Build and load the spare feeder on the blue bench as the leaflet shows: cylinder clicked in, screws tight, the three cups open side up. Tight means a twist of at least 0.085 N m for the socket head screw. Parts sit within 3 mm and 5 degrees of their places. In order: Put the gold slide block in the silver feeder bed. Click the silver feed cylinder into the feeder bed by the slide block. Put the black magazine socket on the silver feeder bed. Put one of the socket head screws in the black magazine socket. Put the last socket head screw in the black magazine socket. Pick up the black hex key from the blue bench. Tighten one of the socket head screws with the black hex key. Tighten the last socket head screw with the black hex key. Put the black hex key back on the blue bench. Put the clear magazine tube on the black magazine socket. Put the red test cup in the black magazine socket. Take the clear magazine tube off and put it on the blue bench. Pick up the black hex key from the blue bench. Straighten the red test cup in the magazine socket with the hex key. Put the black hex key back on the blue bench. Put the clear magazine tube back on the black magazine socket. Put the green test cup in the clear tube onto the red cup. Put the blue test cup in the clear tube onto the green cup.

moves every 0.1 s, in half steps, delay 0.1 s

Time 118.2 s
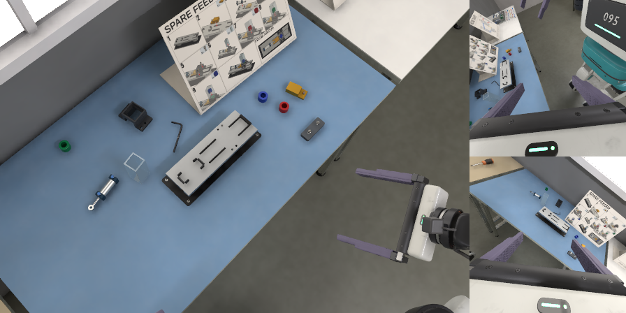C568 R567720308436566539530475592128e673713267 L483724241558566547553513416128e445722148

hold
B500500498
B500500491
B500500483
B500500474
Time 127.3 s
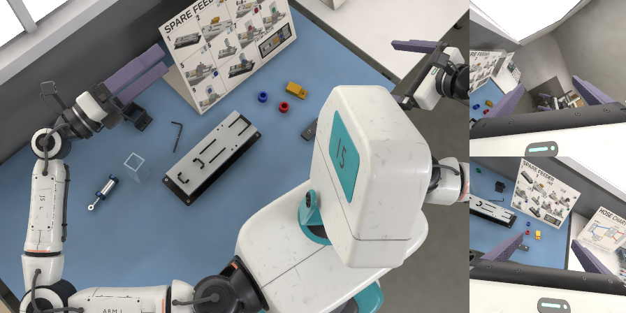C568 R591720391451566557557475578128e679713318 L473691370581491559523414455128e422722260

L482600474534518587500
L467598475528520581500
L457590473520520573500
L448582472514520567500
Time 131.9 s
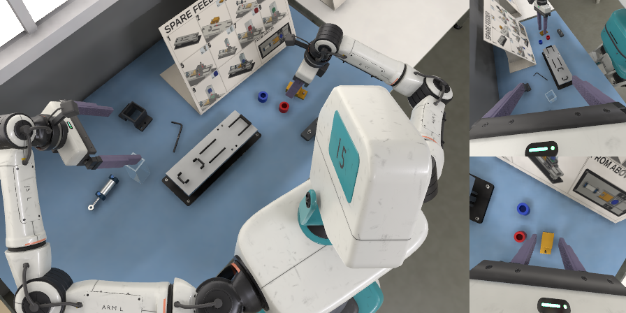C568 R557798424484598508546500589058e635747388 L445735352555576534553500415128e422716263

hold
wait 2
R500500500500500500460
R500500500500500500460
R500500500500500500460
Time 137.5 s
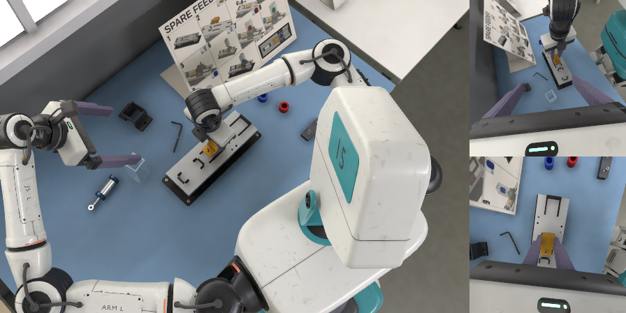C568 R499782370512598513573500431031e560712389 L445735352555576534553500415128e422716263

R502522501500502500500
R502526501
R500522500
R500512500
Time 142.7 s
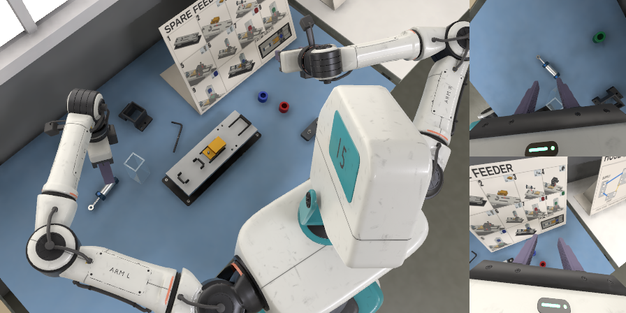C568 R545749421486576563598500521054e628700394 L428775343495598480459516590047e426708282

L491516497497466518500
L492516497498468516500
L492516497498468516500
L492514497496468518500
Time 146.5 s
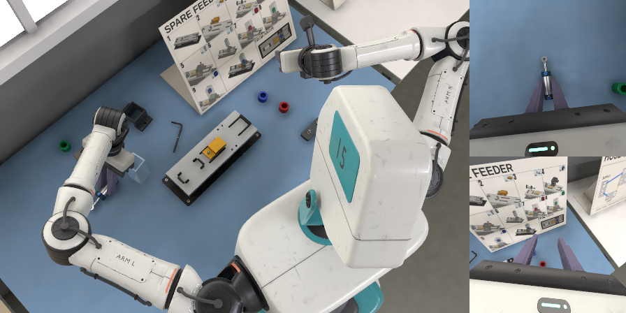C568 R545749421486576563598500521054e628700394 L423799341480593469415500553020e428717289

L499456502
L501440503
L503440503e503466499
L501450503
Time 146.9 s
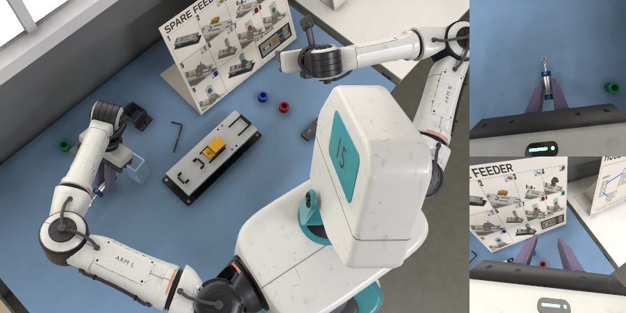C568 R545749421486576563598500521054e628700394 L423789341480593469415500553020e428712288

L501468503
L500486500
hold
hold
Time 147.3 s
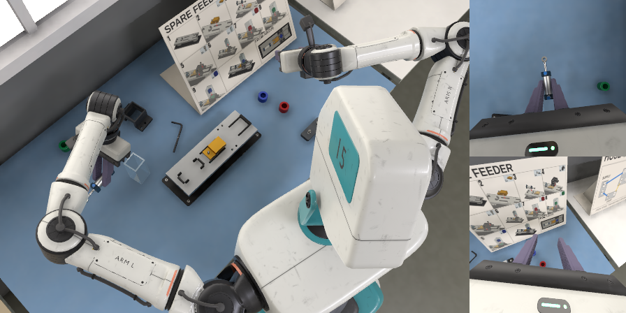C568 R545749421486576563598500521054e628700394 L423783341480593469415500553020e428710288

L506498496501510498500
L512498490500518494500
L517496483501526492500
L521494478500532489500
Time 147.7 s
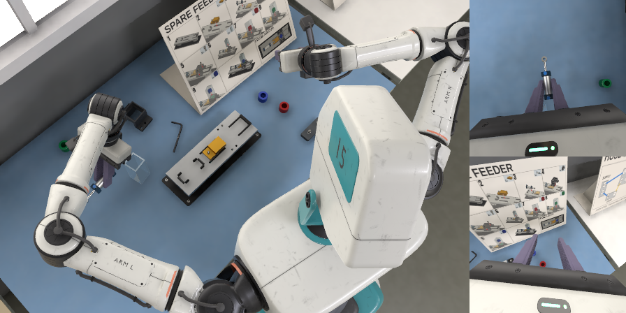C568 R545749421486576563598500521054e628700394 L425783340480594471421502561020e427709285

L524494477500534487500
L524496477500534487500
L524496477500534487500
L525494477500534487500
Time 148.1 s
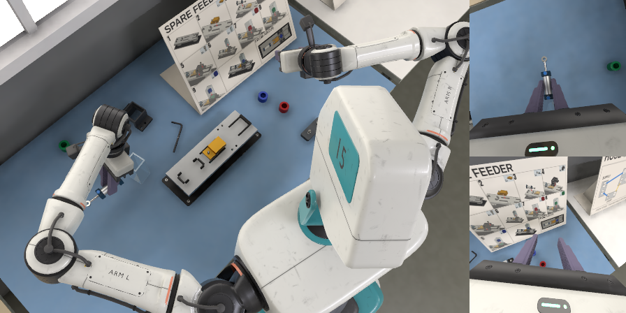C568 R545749421486576563598500521054e628700394 L430782335481595477441507580020e425709276

L526494476502534490500
L524494475502534490500
L524496477500534489500
L524496477500536489500
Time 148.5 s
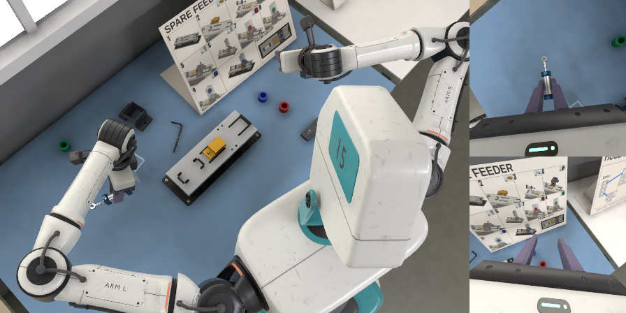C568 R545749421486576563598500521054e628700394 L435780329484597483465510593020e423710269

L524494477502536490500
L524494477503534491500
L524494477502534490500
L525494477501536492500
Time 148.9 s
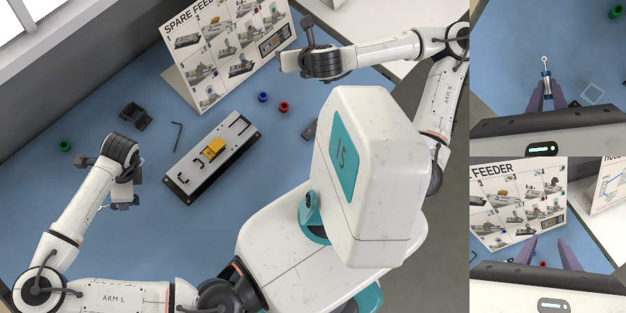C568 R545749421486576563598500521054e628700394 L441779324487599489492510599020e423711261

L526494476503536492500
L524496475503536492500e500498460
L524496477503534492500
L524494477503534492500
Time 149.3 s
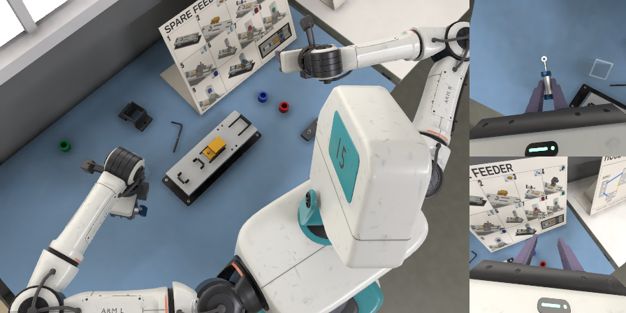C568 R545749421486576563598500521054e628700394 L446778319490599495521507597020e423711253

L525494477505536493500
L525494477504536495500
L524494481502536494500
L523496489503536492500
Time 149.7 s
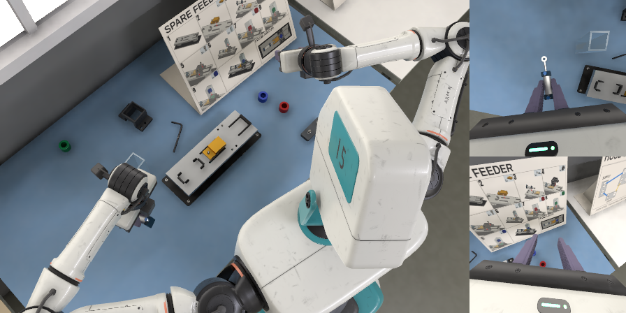C568 R545749421486576563598500521054e628700394 L452777314493600500547503588020e424712246

L523498496504534495500
L523498502506534496500
L522496510506536496500
L521498518506536496500
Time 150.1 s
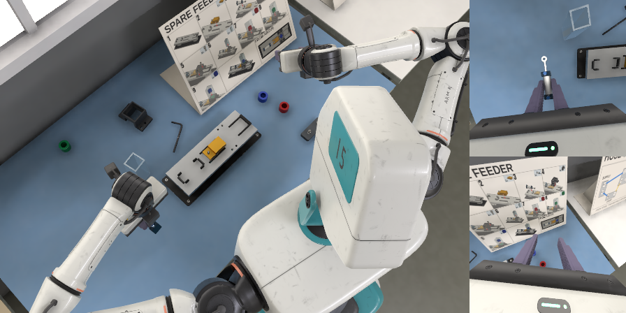C568 R545749421486576563598500521054e628700394 L457777314498600505570498572020e424713244

L521498525508536496500
L519498528507536498500
L520500531507536498500e497490520
L520500533508536496500
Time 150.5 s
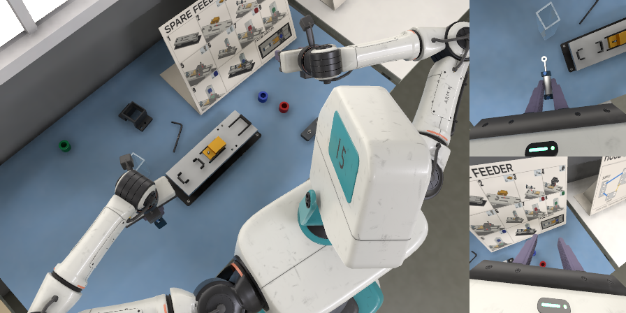C568 R545749421486576563598500521054e628700394 L461776319502600510587494549020e423712248

L520498533508534496500
L520500531509534499500
L520500533509536499500
L520498533509536499500
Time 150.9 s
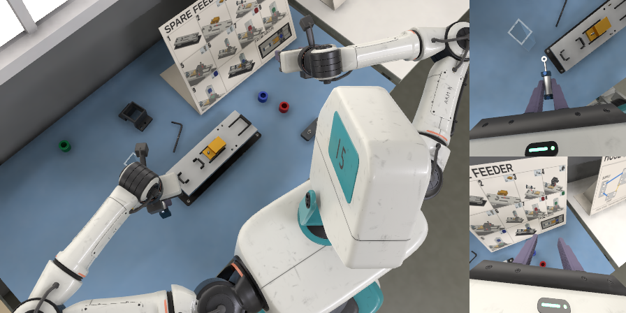C568 R545749421486576563598500521054e628700394 L466776326507599514597490523020e423712253

L520498531509534499500
L520498531509536499500
L520498533511536500500
L520500533511534500500
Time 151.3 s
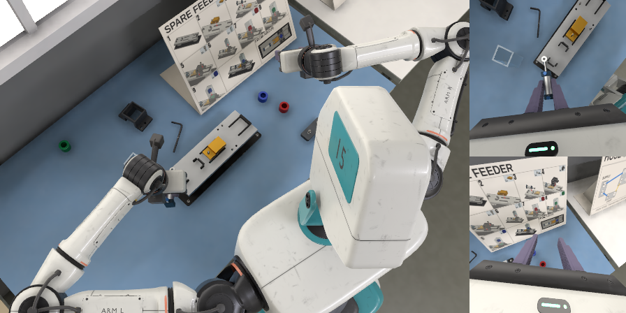C568 R545749421486576563598500521054e628700394 L470776334512598518599489494020e423712258

L520500531513534500500
L520498531513534500500
L520498533512534502500
L520498533512534502500e502496524
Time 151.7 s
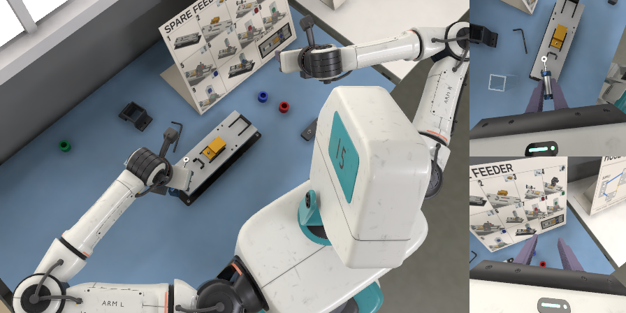C568 R545749421486576563598500521054e628700394 L475776341517596523594491467020e423713263

L520498531513534500500
L520498531511534500500
L521500529510534502500
L519502528510530502500
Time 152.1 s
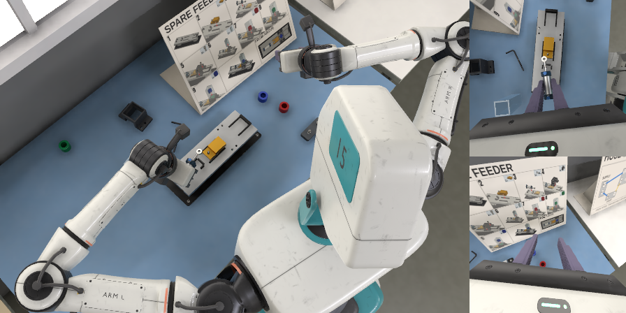C568 R545749421486576563598500521054e628700394 L479776348522594526582496443020e423714269

L512516519508522501500
L507530511504512500500
L503526503503504499500
L500512500
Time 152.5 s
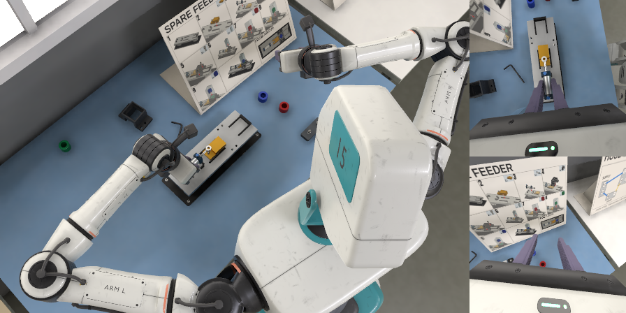C568 R545749421486576563598500521054e628700394 L482780352526593526573499432020e423716271

L500502500
L500502500
hold
hold
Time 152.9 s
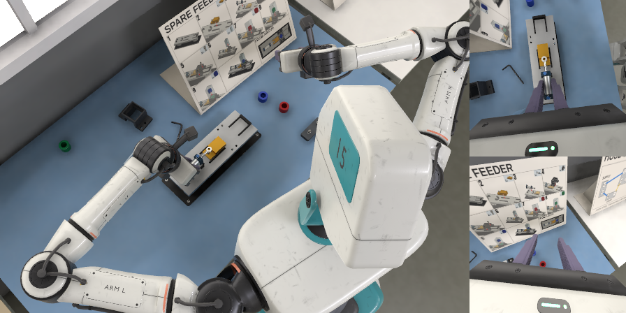C568 R545749421486576563598500521054e628700394 L482781352526593527573500432020e423717271

hold
L498508499500502500500
L498516499
L498520499
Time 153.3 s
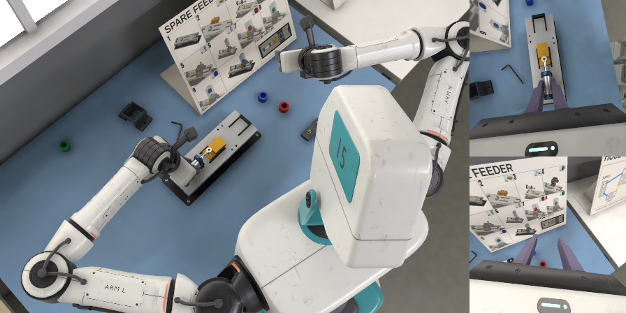C568 R545749421486576563598500521054e628700394 L482783352526593527572500431020e423718271

L497518501
L500514500
hold
L501500498
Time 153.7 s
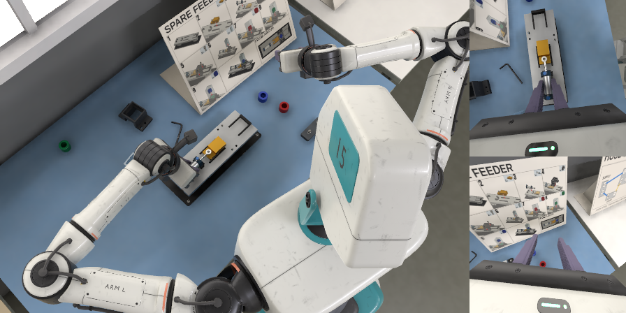C568 R545749421486576563598500521054e628700394 L481786352525593527573500431020e423719271

hold
hold
L501506498
L501510498
L501510498
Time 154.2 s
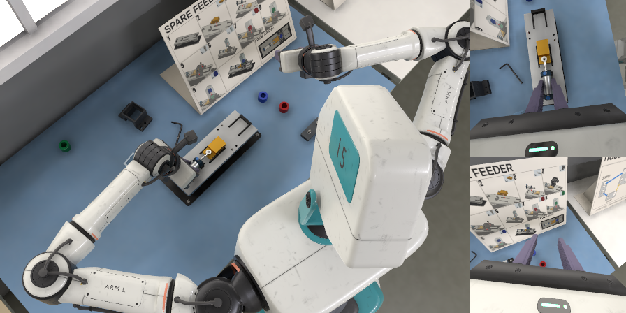C568 R545749421486576563598500521054e628700394 L481786352526593527573500431020e423719271

L501512498
hold
hold
L501506498
L501502498
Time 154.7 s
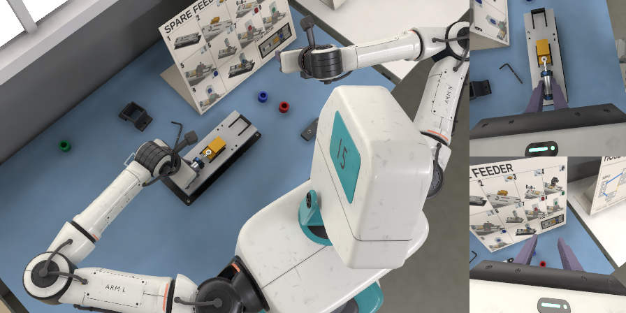C568 R546749421486576563598500521054e628700394 L481786352525593528572501431020e423719271

L501500498
L501498498
L501496498
hold
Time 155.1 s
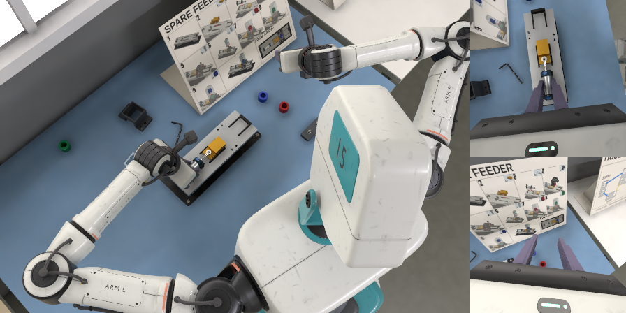C568 R545749421486576563598500521054e628700394 L481786352526593527573500431020e423719271

hold
hold
L503492499
L503484499
